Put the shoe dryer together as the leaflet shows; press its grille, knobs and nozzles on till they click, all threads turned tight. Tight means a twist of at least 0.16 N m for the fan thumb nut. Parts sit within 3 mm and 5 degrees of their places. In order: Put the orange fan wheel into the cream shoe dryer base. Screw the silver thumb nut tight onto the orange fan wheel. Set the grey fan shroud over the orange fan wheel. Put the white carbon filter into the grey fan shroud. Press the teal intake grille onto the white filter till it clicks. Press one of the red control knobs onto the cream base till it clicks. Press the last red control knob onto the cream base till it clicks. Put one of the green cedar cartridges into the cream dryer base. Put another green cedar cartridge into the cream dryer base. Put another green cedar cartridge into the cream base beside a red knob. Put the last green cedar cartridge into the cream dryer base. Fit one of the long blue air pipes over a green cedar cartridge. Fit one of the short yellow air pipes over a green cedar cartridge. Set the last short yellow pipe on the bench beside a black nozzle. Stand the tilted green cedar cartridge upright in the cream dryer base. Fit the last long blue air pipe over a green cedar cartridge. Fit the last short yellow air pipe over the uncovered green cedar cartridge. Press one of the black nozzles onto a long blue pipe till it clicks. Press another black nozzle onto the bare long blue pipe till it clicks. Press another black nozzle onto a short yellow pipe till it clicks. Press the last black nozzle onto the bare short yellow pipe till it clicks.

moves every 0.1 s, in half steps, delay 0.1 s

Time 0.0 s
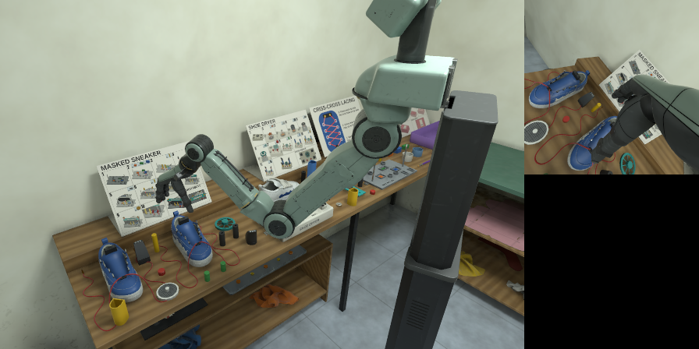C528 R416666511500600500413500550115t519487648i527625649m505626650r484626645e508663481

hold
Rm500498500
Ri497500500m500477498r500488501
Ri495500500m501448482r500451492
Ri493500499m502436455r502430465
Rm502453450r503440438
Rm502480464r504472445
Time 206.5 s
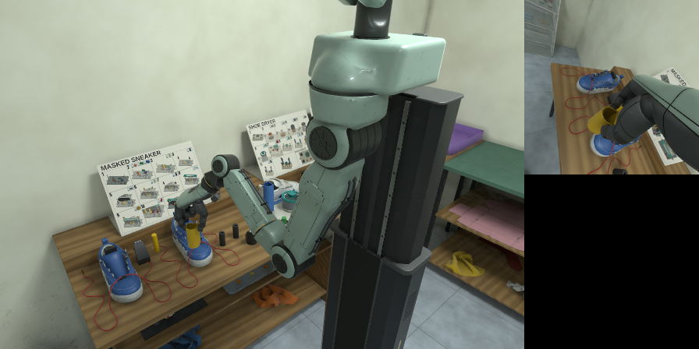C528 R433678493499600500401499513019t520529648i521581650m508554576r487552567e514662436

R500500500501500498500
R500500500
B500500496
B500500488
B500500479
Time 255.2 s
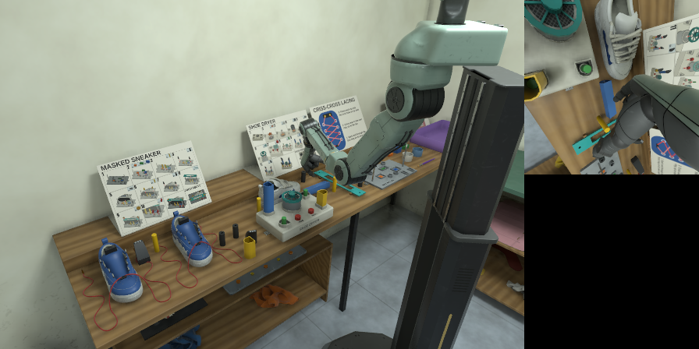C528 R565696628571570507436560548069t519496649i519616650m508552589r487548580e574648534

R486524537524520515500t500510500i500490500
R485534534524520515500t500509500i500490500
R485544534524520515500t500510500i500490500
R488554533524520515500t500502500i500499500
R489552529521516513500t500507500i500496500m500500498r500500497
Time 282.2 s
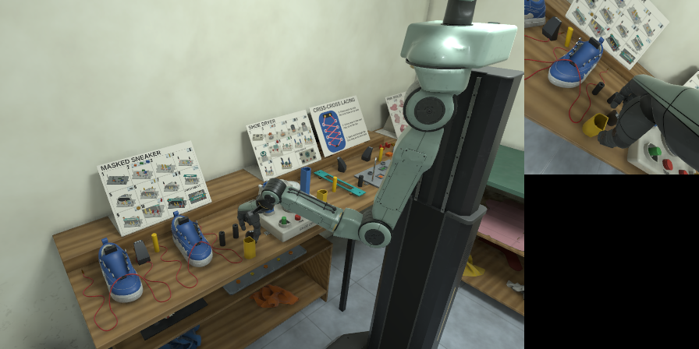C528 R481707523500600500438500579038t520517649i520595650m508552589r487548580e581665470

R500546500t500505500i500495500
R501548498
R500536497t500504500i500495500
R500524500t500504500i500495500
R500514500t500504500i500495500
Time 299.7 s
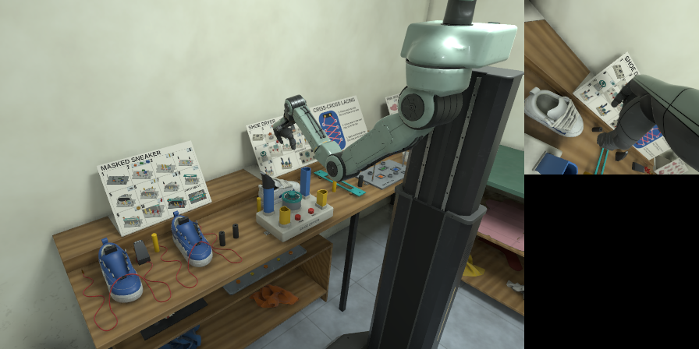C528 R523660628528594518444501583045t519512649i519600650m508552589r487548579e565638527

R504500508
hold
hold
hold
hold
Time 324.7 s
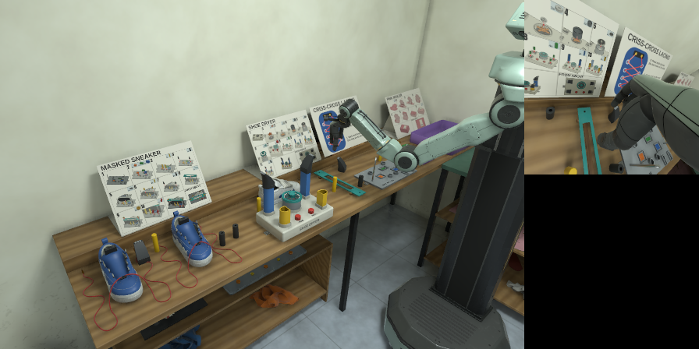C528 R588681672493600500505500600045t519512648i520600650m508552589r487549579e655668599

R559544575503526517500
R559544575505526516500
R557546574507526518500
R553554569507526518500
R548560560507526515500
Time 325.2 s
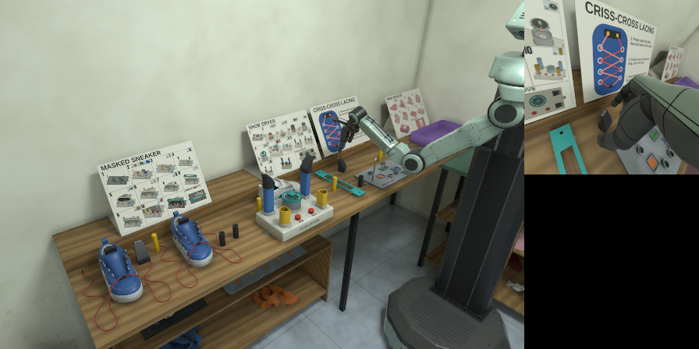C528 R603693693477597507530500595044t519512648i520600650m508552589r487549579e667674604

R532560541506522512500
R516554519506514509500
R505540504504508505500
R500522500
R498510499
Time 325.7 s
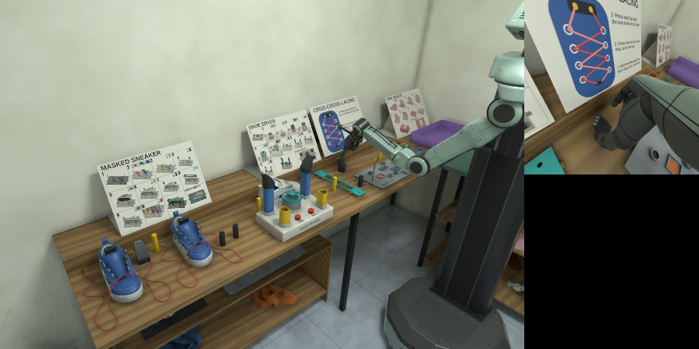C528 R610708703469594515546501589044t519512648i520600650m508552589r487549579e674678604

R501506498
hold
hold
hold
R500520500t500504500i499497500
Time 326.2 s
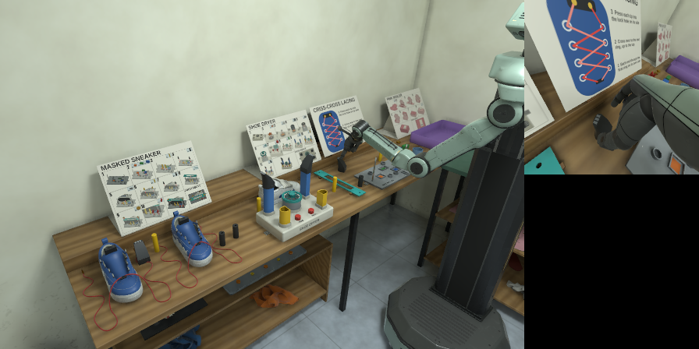C528 R610709703469594515546500589044t519512648i520600650m508552589r487549579e674678603

R500542497t500506500i499495500
R500548497501500498500i500495500
R500542497t500505500i500495500
R500534497t500504500i500495500
R501530498i500495500
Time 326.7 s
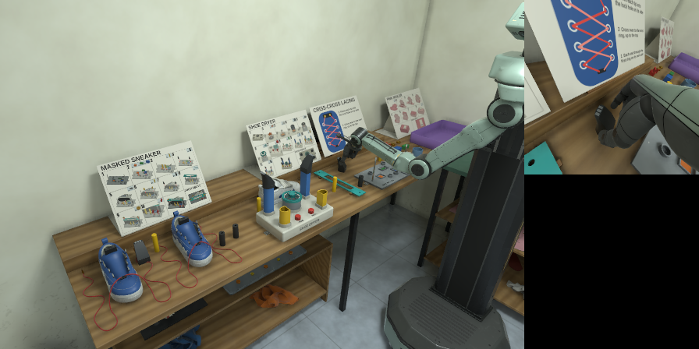C528 R610720703470594516546500589035t519519648i519594650m508552589r487549579e675680602

R500520500t500503500i500495500
R500512500t500503500i500494500
R500504500t500503500i500494500
Rt501504500i501494500
Rt501504500i501494500
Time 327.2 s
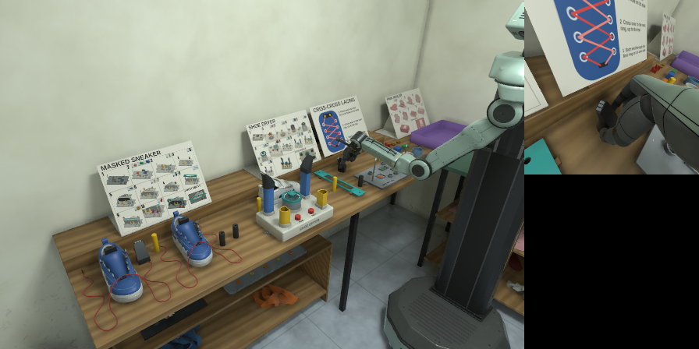C528 R610724703470594516546500589026t519523648i519586650m508552589r487549579e675680602

Ri501494500
Rt501507499i501491498m500500499r500500499
Rt501517496i502483495m500500497r500500496
Rt502526494i504476492m500500496
Ri503477493m500500496r500500496
Rt502526494i503476493m500500496r500500497
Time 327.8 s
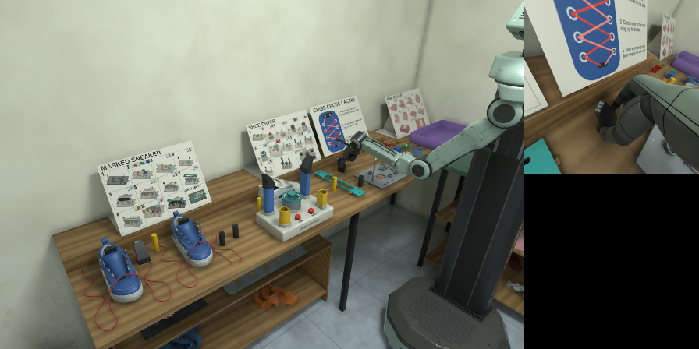C528 R610724703470594516546500589022t519525648i520582650m508552586r487549576e675680602

Ri503476493m500500496r500500497
R501494498m500500496r500501497
R498468496500498500500
R493440490500494500500m500500496r500501497
R481422471500488500500
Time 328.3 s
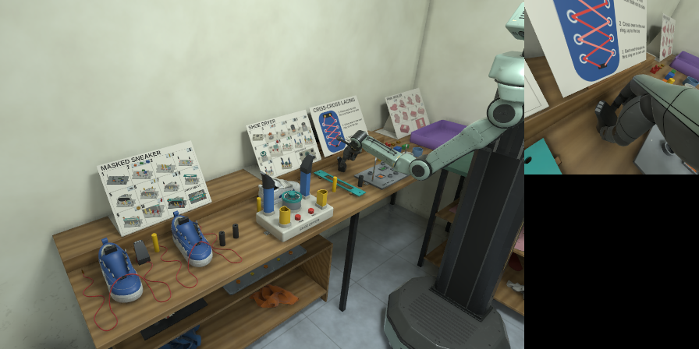C528 R610721703470594516545500589022t519526648i520582650m508552580r487550572e675680601

R470420450500484500500m500501497r500501497
R462426437498484499500
R457432431498484499500
R452434430500484500500
R452434430500484500500
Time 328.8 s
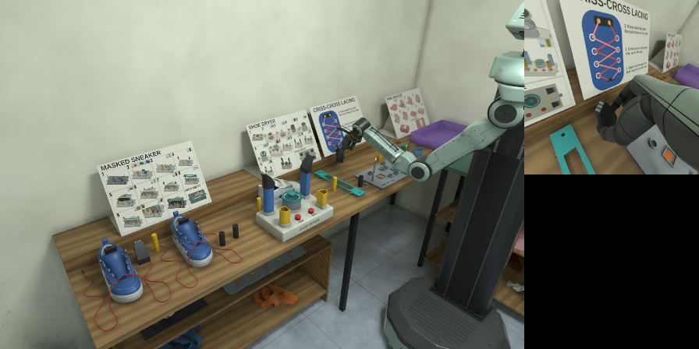C528 R602700689468594512533499594023t519526648i520582650m508553577r487551568e672681597

R455432430497482500500
R455434430497482500500
R455434430498484499500
R453432428498484499500
R455432430500484500500
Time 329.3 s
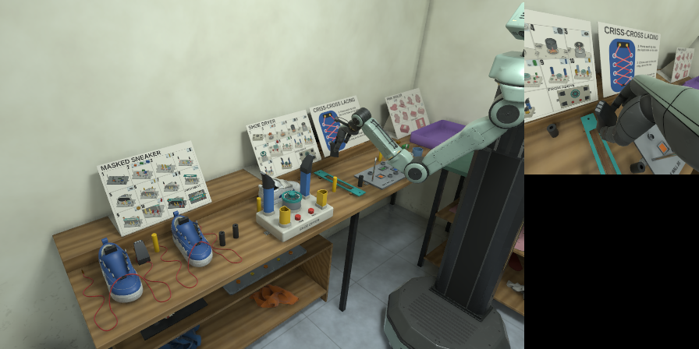C528 R589682669467594507518499598023t519526648i520582650m508553577r487551568e665678593

R455434430500482500500
R455434430497482500500
R455434430497484500500
R453436428500484500500
R452440427500484500500
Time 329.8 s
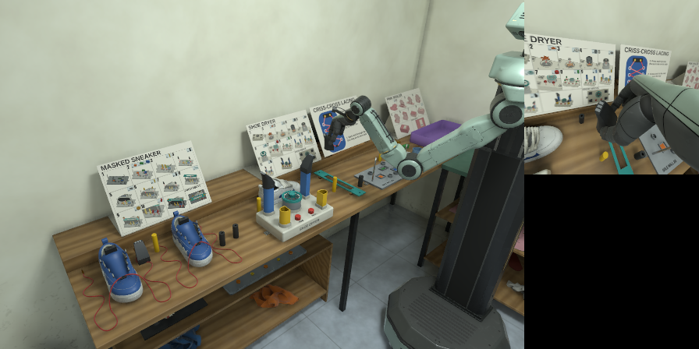C528 R577664649466594501502500600023t519526648i520582650m508553577r487551568e654672589

R450450423498484499500
R447462417498484499500
R445478413499482502500
R444490411499482502500
R444496411500484500500
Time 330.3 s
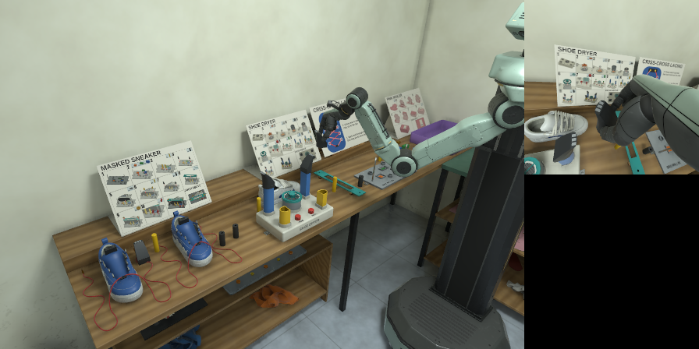C528 R562652627466594496487500599023t519526648i520582650m508553577r487551568e643664581

R444498411500484500500
R444500411499484502500
R444500411499484502500
R445502410500484500500
R444506411499484502500
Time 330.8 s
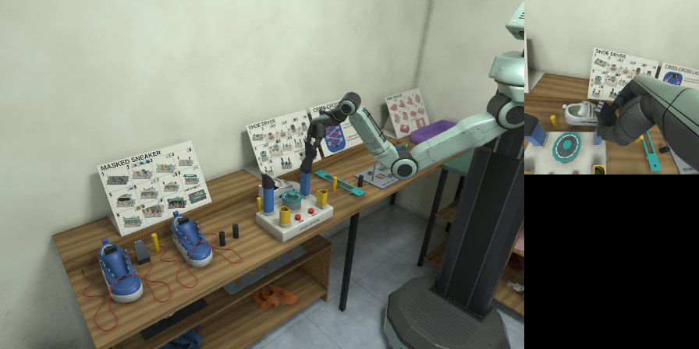C528 R546651601468594491472500596023t519526648i520582650m508553577r487551568e637660569

R445516413499484502500
R447528417499484502500
R449540420499484502500
R452550423499484502500
R453556426499482502500
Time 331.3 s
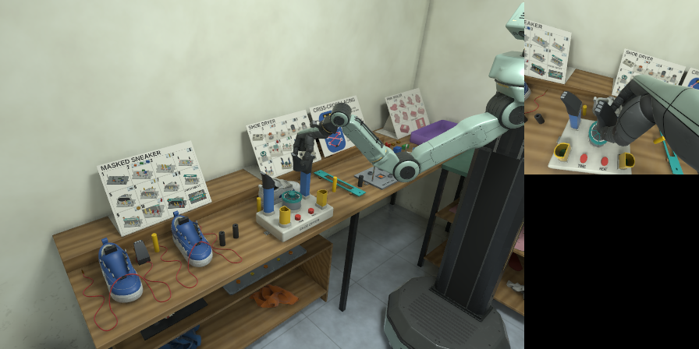C528 R531658577470594486457500590023t519526648i520582650m508553577r487551568e633657558

R453562428500484503500
R455566432500484503500
R461570439499484502500
R475566459499488502500
R488558479499490502500
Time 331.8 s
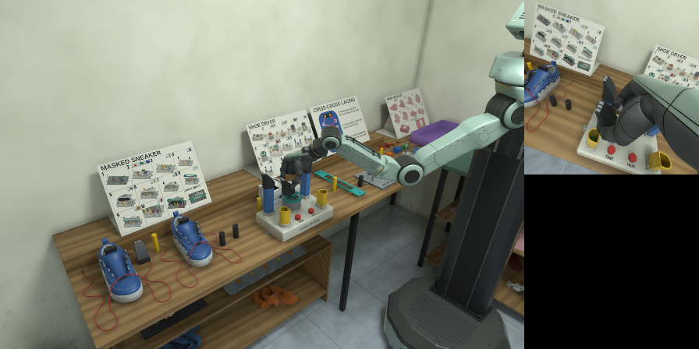C528 R518675557473594481443500582023t519526648i520582650m508553577r487551568e633657550

R495540494
R499522502
R500512503
R502506501
hold
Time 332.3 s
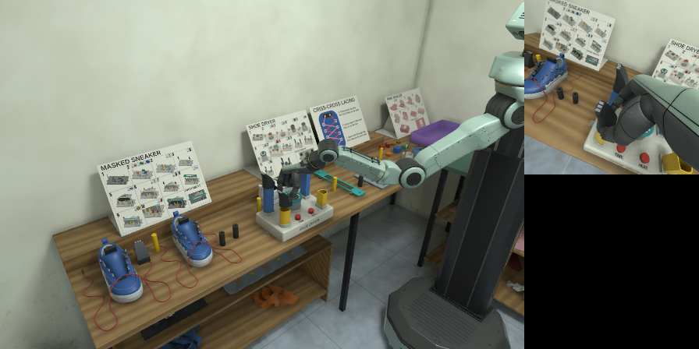C528 R517685554473594479440500580023t519526648i520582650m508553577r487551568e635660550

hold
hold
R499512504
R498524506497498500500
R499522504
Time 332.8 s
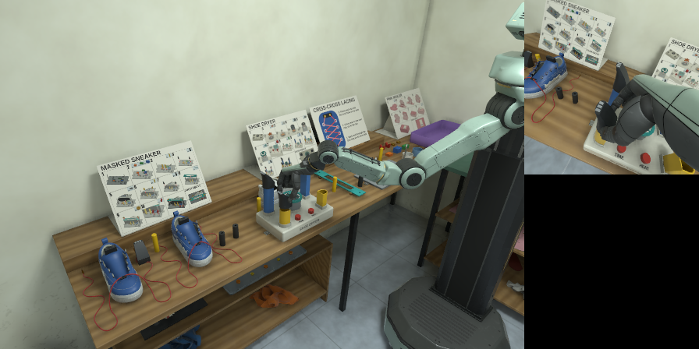C528 R517687555473594479440500580023t519526648i520582650m508553577r487551568e635660550

R500512503
R501512498
R501514498
R501512498
R502510501
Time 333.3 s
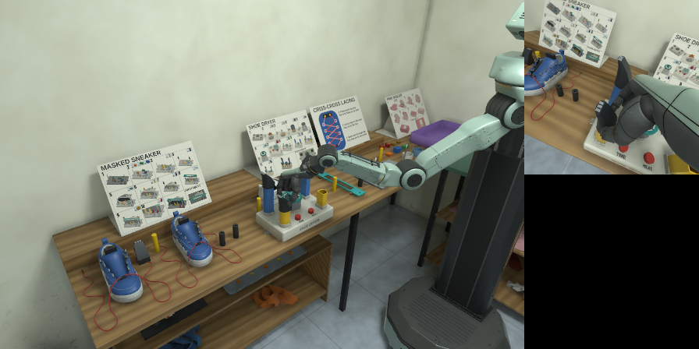C528 R516691555473594478439501579023t519526648i520582650m508553577r487551568e636662551

hold
R500508500
hold
hold
R500510500t504530492i505472491m500501499r500501499
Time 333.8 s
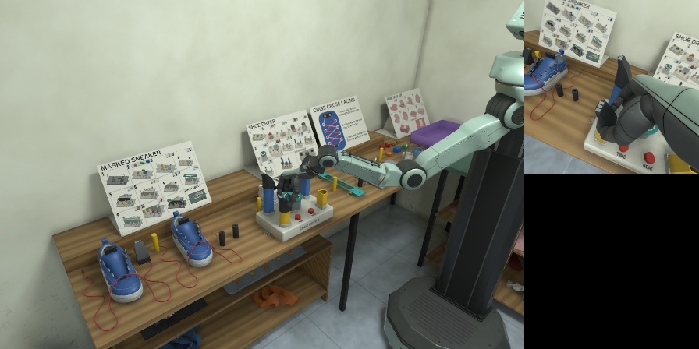C528 R516691555472594478439501579023t519526648i520582650m508553577r487551568e637662551

R500514500t504537488i506466487
R500520500t504538488i506465487
R500524500
R501532498
R500538500
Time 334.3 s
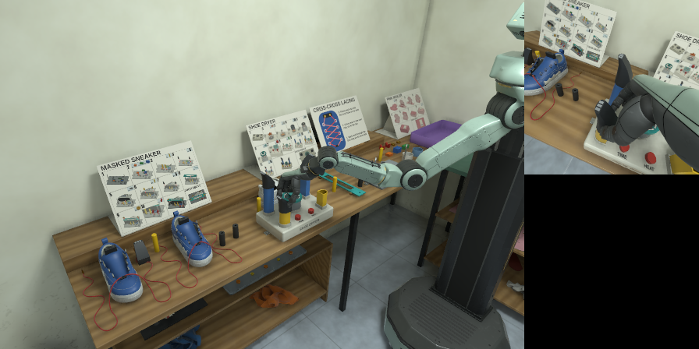C528 R516692555472593478439501579022t521526648i520582650m508554576r487552567e637662551

R500536500
R500528500i506464486
R498518499
R498506499
R497504498
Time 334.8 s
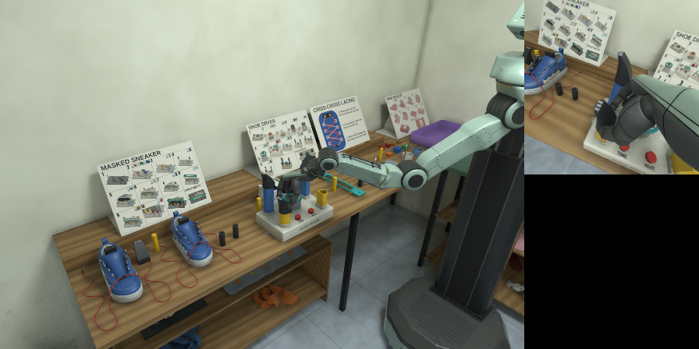C528 R517694556472593478439501580022t521526648i523582650m508554576r487552567e637663551

R498502499
hold
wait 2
R498502499t501519496i500481495
R498500499t500501500i500499500
Rt500499500i501500500
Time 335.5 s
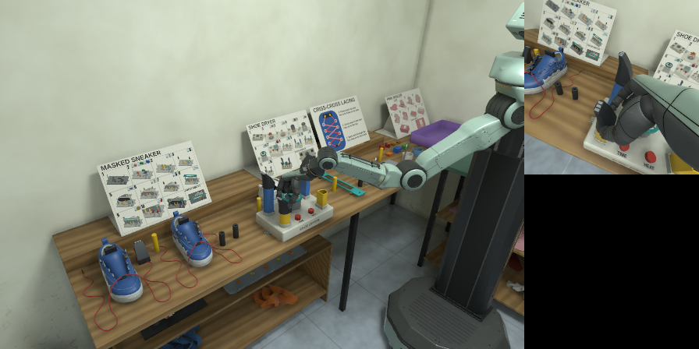C528 R517693555473594478439501579023t520526649i522582650m508554576r487552567e637662551

Ri501500500
Rt501500500i501500500
R500500500t500499500i500501500
R500496500t500496500i500505500m500500501r500500501
R500484500t499493499i498510499m500499506r500498506
R500446500500498500500t499491500i497512500m500499507r500497508
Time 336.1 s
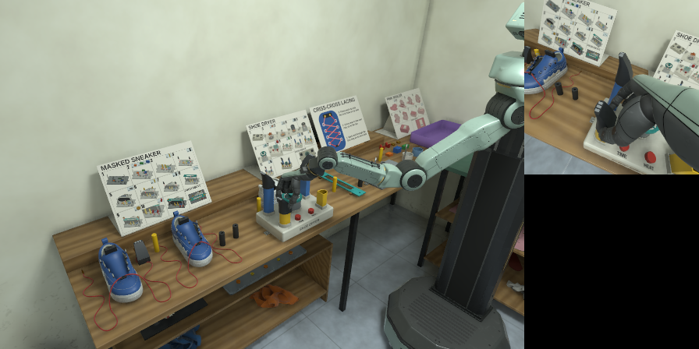C528 R517693555473594478439501579030t521522649i524587651m508554576r487552568e637662551

R500410500501492498500t499491500i497511500m500500507r500497508
R500404500502480497500i498507500m500500507r500499506
R497414500505470496500t500497500m500499506r500500504
R496422502506464495500m500499505r500500503
R496424502506464495500
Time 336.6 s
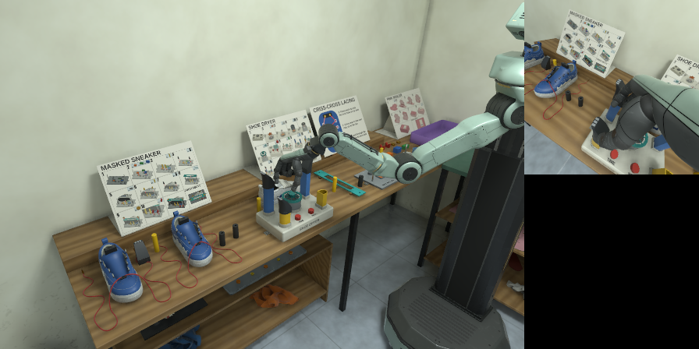C528 R516670555479595477426500568045t520512649i520600650m508552588r487549578e632656553

R498426499506464495500
R500426497506464495500t500501500
R501426496505464496500
R504430491505464496500
R517446477507464498500
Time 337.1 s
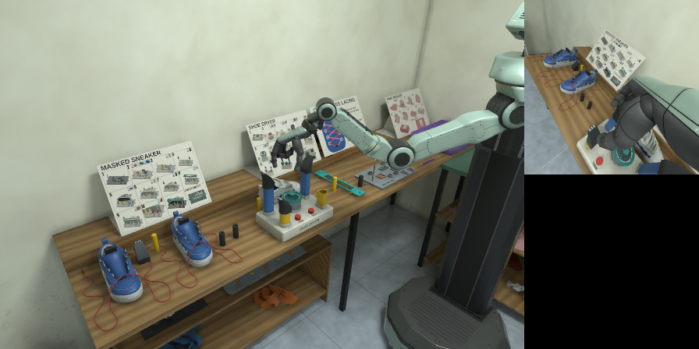C528 R517650554491597478407500538045t520512649i520600650m508552590r487548580e625643558

R528468461507464498500
R536500452507464498500
R537524450508464499500
R536542452507464500500
R533546452506464499500
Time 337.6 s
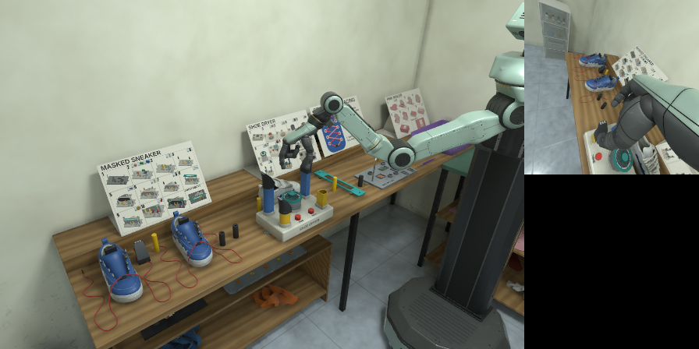C528 R526648543499599484400500504045t520512649i520600650m508552590r487548580e625642556

R534550453506466499500
R533550455507466500500
R535550456507464500500
R533548455507464500500
R533548455506464502500
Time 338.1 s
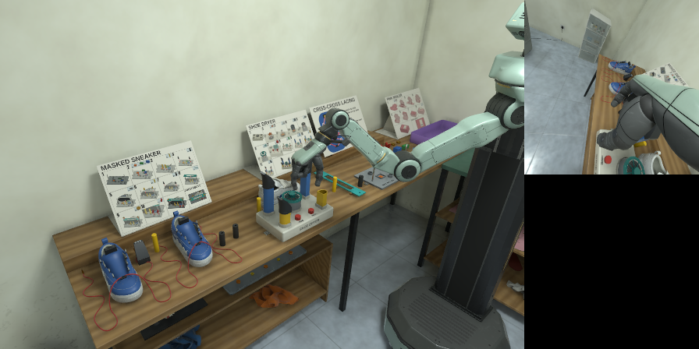C528 R535662531503600492405500470045t520512649i520600650m508552590r487548580e631653553

R535550456506464502500
R535550456506464502500
R534546458505466504500
R529540464505470504500
R523530472503478502500
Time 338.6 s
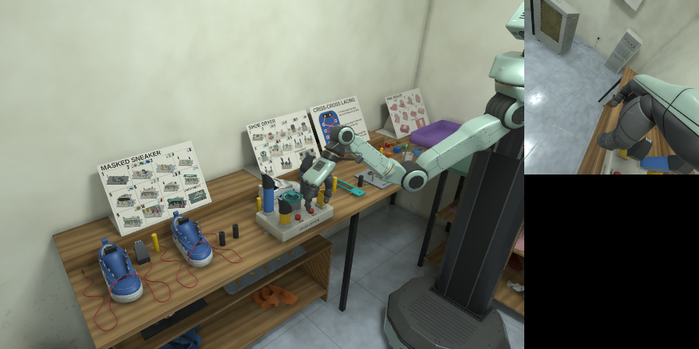C528 R544674520501600499419500442045t520512649i520600650m508552590r487548580e637662549

R512516484500488500500
hold
R499500502500500500500
hold
hold
